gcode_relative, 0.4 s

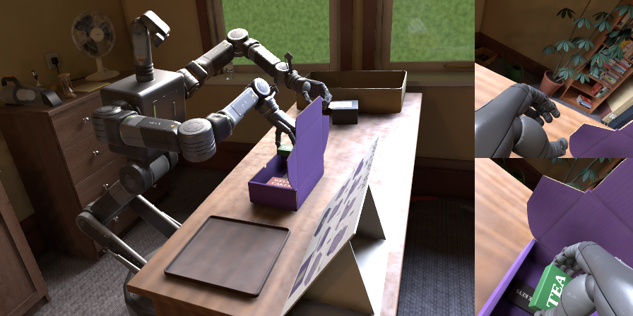R 549 56 897, 0 0 -100, 100 -9 0, 65, tips 15 3 125, 21 83 125, 4 83 125, -12 84 122, -27 80 109. L 598 239 998, 37 -83 -41, -91 -41 2, 32, tips 15 -23 124, 21 -70 126, 4 -70 125, -12 -70 121, -27 -72 109. Base. Camera 933 -1063 1446, -42 80 -43, 90 41 -12

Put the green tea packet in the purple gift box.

T1 G91 G1 X3.7 Y0.3 Z-24.4 A-0.1 B-0.1 C-0.1 S50.3
T2 G91 G1 X0.1 Y0.5 Z-0.2 A0.0 B0.0 C0.0 S32.2
